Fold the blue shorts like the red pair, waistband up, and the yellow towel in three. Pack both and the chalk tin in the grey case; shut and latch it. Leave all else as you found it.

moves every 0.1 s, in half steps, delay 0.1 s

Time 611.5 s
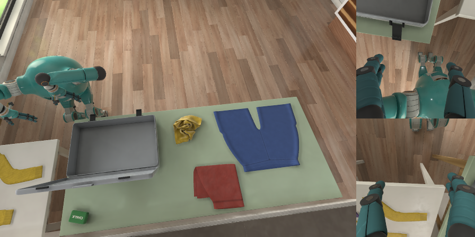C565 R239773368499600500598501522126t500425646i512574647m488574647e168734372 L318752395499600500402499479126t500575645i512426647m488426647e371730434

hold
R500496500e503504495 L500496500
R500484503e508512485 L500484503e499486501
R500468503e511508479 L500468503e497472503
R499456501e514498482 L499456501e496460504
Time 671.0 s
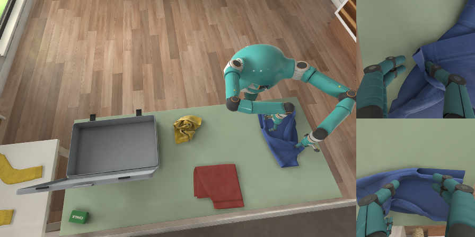C565 R657783367500600500488500599070t500456646i512543647m488542647e584733379 L717806334512599498404511474033t500524644i512474645m488474645e760731389

L496500498500492503500t500499501i500500501m500501501
L496500498500494503500t500489497i500508498m500508498
L496500498501494504500t500496500i500504500m500505500
L497500497501494504500i500503501
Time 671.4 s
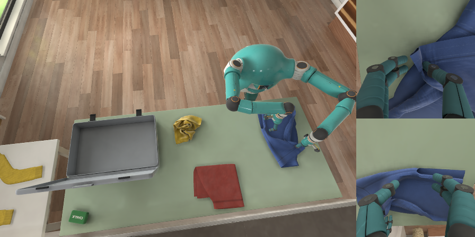C565 R657783367500600500488500599070t500456646i512543647m488542647e584733379 L716806334510599498406509469024t500519644i512478645m488479646e760732389

L497500497498494504500t500501502i500502501m500502501
L497500497498494504500t500499501i500503501m500503501
L499500499501494504500t500498500i500502500m500502500
L499500499501494504500t500488495i500509497m500509497
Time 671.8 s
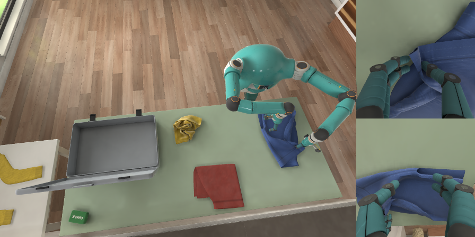C565 R657783367500600500488500599070t500456646i512543647m488542647e584733379 L716806333507600499407506464021t500519645i512480647m488481647e760732389

L496500498501494504500t500495500i500505500m500505500
L497500497501494504500
L497500497500494503500t500500502i500502501m500502501
L497500497500494503500t500498501i500504501m500503501
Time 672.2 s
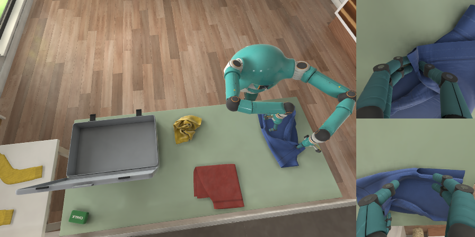C565 R657783367500600500488500599070t500456646i512543647m488542647e584733379 L715806332504600500408503460011t500514645i512485646m488487646e760733389

L496500498501494504500t500496500i500504500m500505500
L496500498501494504500t500496500i500505500m500505500
L497500497500494503500t500495500i500505500m500506500
L499500499500496503500t500495500i500505500m500505500
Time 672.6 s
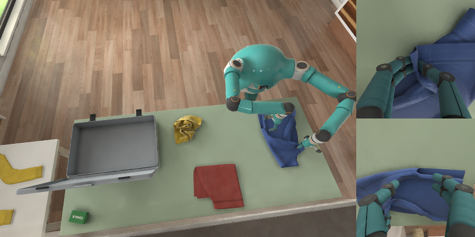C565 R657783367500600500488500599070t500456646i512543647m488542647e584733379 L714806332501600501410501456003t500510645i512490647m488491647e760733389

Lt500495500i500505500m500505500
Lt500494499i500506499m500507499
Lt500498499i500507499
Li500507499
Lt500494498i500504499m500505498
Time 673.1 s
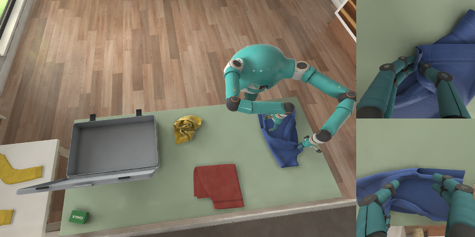C565 R657783367500600500488500599070t500456646i512543647m488542647e584733379 L714806332500600501411500454000t500509647i512493648m488493648e761733389

Lt500483492i500511494m500513494
Lt500473485i500518489m500520489
Lt500468480i500523486m500525485
Lt500470481i500523487m500524486
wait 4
L499494496
L496486493499502499500
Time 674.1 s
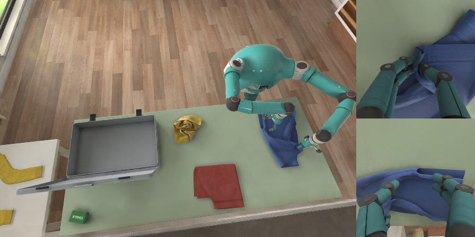C565 R657783367500600500488500599070t500456646i512543647m488542647e584733379 L714806332500600500411500454000t500508646i512494647m488496647e761733389

L495478491497506500500
L494474490497506500500
L492470485499506499500
L487468482500508500500
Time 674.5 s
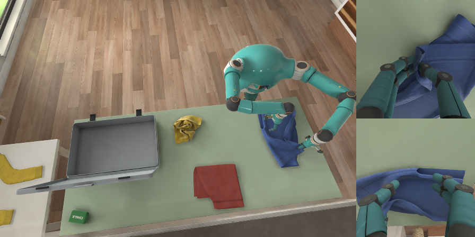C565 R657783367500600500488500599070t500456646i512543647m488542647e584733379 L713801330500600499410500457000t500508646i512494647m488496647e760732388

L484468482499510501500
L483470483497508500500
L483472483497508500500
L478474482497510500500
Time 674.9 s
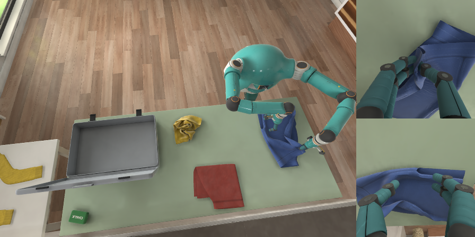C565 R657783367500600500488500599070t500456646i512543647m488542647e584733379 L710795326500600498407500463000t500508646i512494647m488496647e756730386

L474478480496510501500
L471482480496512504500
L470486481497512505500
L468488483497510505500
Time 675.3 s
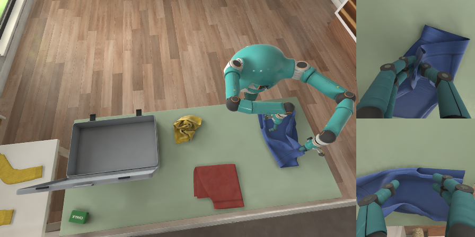C565 R657783367500600500488500599070t500456646i512543647m488542647e584733379 L704790322499600495405497470000t500508646i512494647m488496647e751729384

L468490483494508505500
L467490484494508505500
L468490485497508505500
L465492485497508505500
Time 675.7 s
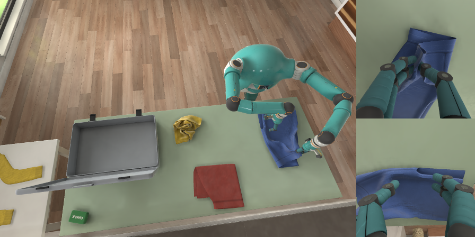C565 R657783367500600500488500599070t500456646i512543647m488542647e584733379 L697787318494600492403493477000t500508646i512494647m488496647e747729382

L465494485497508505500
L464496487497508503500
L468498488497508503500
L469498490497506503500
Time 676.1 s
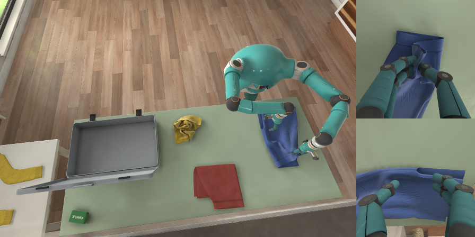C565 R657783367500600500488500599070t500456646i512543647m488542647e584733379 L690786315490599491402489483000t500508646i512494647m488496647e742730379

L478500493498504504500
L482500495498504504500e490496498
L492500497
hold
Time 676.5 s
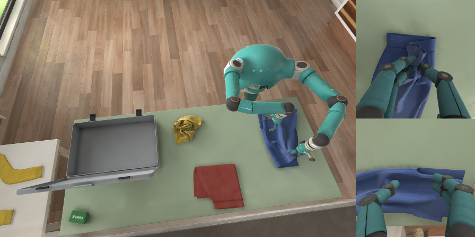C565 R657783367500600500488500599070t500456646i512543647m488542647e584733379 L684786313487599490402486487000t500508646i512494647m488496647e738730378

hold
hold
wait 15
B500501500
B500502500
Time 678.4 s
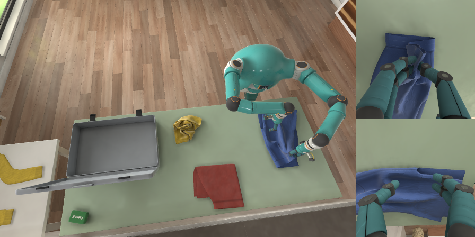C565 R657783367500600500488500599070t500456646i512543647m488542647e584733379 L684786313487599489402486488000t500508646i512494647m488496647e738730378

B500504500
B500505500
B500506500
B500507500
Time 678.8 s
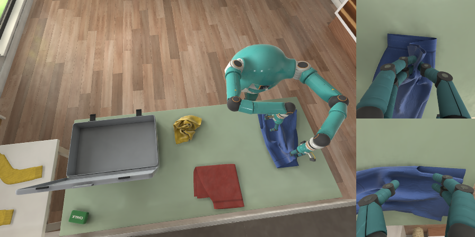C565 R659783367500600500488500599070t500456646i512543647m488542647e586733378 L686786313487599489402486488000t500508646i512494647m488496647e740730378

B500508500
B500509500
B500509500
B500510500
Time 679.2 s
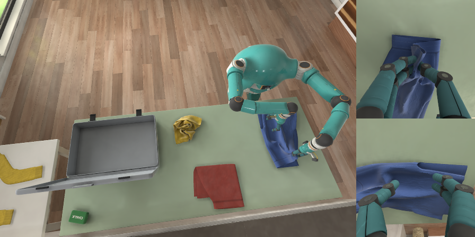C565 R663783367500600500488500599070t500456646i512543647m488542647e589733378 L689786313487599489402486488000t500508646i512494647m488496647e743730378

B500510500
B499510500
B499510500
B500510500
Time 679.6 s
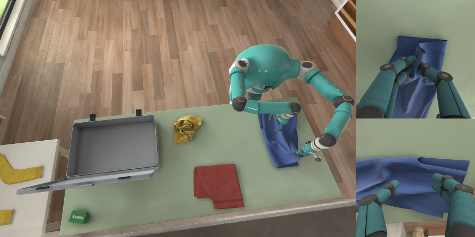C565 R667783367500600500488500599070t500456646i512543647m488542647e593733378 L694786313487599489402486488000t500508646i512494647m488496647e747730378

B500510500
B500510500
B500510500
B500509500
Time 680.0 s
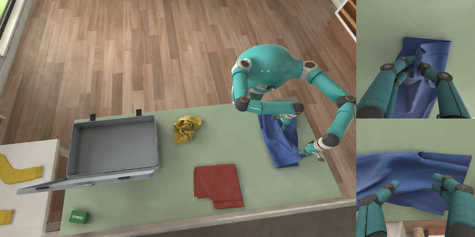C565 R671783367500600500488500599070t500456646i512543647m488542647e598733378 L698786313487599489402486488000t500508646i512494647m488496647e752730378

B500508500
B500507500
B500506500
B500505500
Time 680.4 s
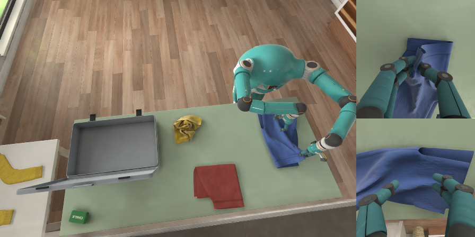C565 R675783367500600500488500599070t500456646i512543647m488542647e601733378 L702786313487599489402486488000t500508646i512494647m488496647e755730378

B500503500
B500502500
hold
hold
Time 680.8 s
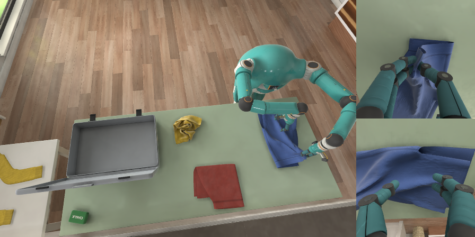C565 R676783367500600500488500599070t500456646i512543647m488542647e603733378 L703786313487599489402486488000t500508646i512494647m488496647e757730378

hold
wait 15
R510500505500506500500
R521500511500512500500t500501500i500499500m500499500 L503500500
R532500517500518500500 L506502500499500501500
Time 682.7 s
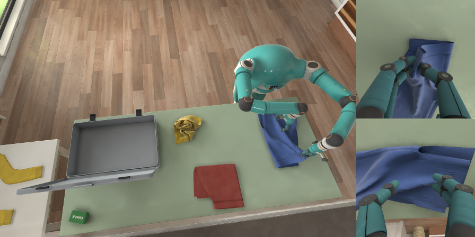C565 R677783367500600500490500599070t500456646i512543647m488542647e604733378 L703786313487599489402486488000t500508646i512494647m488496647e757730378

R537502521500522500500t500500499i500500499 L506504500
R541502525500526500500t500504500i500497500m500497500 L506502500500500503500
R545502527500530500500t500502500i500498500m500498500 L506502500
R548502527500532500500t500504500i500496500m500497500 L508502500500500503500
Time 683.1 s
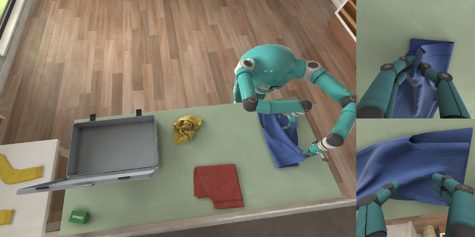C565 R685784371500600500506500600068t500457645i512542646m488542647e611733377 L704786313486598489402485488000t500508646i512494647m488496647e759730378

R548502527500530500500t500501500i500498500m500499500 L507504502
R545502527500530500500m500499500e541486504 L506504500499500501500
R542504527500530500500t500501500 L506504500499500501500
R541504525500530500500i500499500m500499500 L507504499500500503500
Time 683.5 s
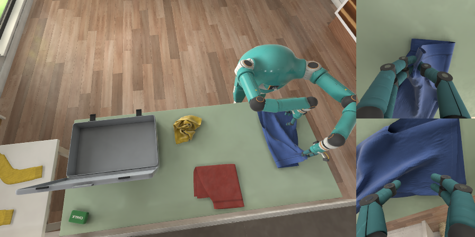C565 R695784377500600500529500596062t500460645i512539646m488540647e621731378 L705787313485598488402483488000t500508646i512494647m488496647e761730379

R542504527500530500500 L506506500500500503500
R541506525500530500500t500504500i500497500m500497500 L504504499
R541506525499530499500t500502500i500498500 L504504499499500501500
R540506524499530499500t500504500i500497500m500497500 L506504500
